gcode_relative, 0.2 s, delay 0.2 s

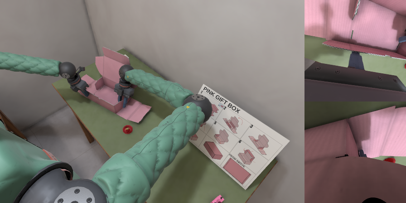R 662 152 23, -41 1 -91, -3 -100 1, 27. L 595 362 66, 17 -14 -98, -4 -99 14, 0. Base. Camera 91 -420 959, 55 34 -76, 51 -86 -2

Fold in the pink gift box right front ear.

T1 G91 G1 X0.0 Y0.0 Z0.0 A0.0 B0.0 C0.0 S3.9
